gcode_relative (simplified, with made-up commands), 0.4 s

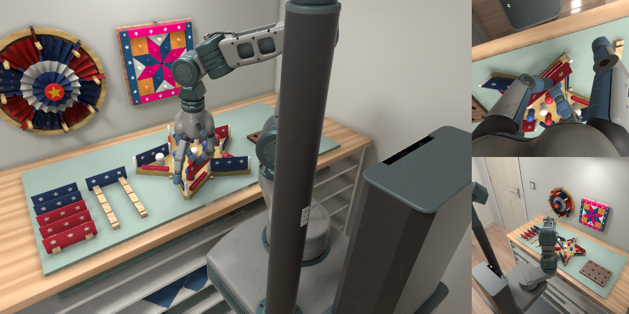R 394 62 120, 4 0 -100, 88 47 3, 0, tips 0 -6 156, 98 0 156, 0 8 156, -103 0 153. Base. Camera -294 425 630, 68 -49 -55, -59 -81 -1

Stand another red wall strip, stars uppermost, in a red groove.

G91 G1 X6.8 Y3.1 Z-24.2 A-0.5 B-0.1 C0.0 S0.0
M100 (ring) 3.0 0.0 0.9
